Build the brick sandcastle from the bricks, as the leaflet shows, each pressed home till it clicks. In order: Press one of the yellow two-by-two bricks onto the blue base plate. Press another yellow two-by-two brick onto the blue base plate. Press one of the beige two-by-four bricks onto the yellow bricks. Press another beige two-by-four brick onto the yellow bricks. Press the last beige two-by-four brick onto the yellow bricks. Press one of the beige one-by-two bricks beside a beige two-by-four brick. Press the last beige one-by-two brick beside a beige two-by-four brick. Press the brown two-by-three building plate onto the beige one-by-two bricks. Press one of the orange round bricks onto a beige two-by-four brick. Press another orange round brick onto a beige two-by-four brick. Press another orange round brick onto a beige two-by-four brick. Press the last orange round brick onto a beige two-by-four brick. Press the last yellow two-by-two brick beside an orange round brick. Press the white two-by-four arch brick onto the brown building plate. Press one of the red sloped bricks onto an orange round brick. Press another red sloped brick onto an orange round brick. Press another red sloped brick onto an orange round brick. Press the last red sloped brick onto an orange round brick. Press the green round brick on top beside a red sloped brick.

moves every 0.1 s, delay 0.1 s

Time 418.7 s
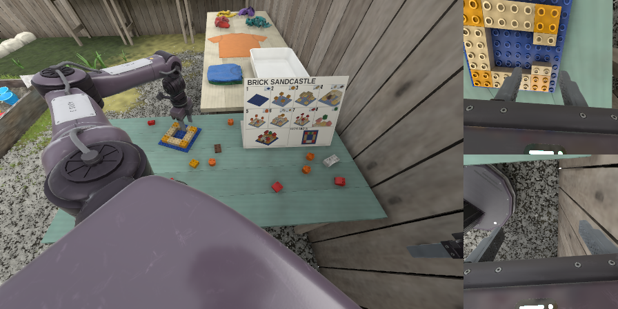C556 R609597254500600500599500510110e608512181 L444640386500600500530500595054e408553325 E539555

L541497470500486500500
Re500499503 L544499466500484500500e507498506
L544500466500484500500
L544501467500484500500
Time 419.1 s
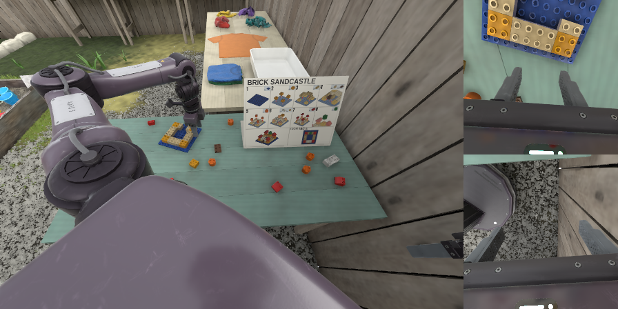C556 R609597254500600500599500510110e608512181 L460638374500600500510500599054e408553325 E539555

L543505467500484500500
L535507473500487499500
L524508481500491499500
L512505490500495500500
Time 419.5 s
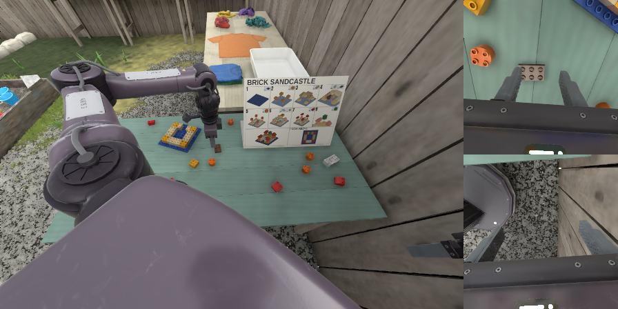C556 R609597254500600500599500510110e608512181 L478640361500600501488499599054e414554330 E539555

hold
hold
L499499499
L500501499
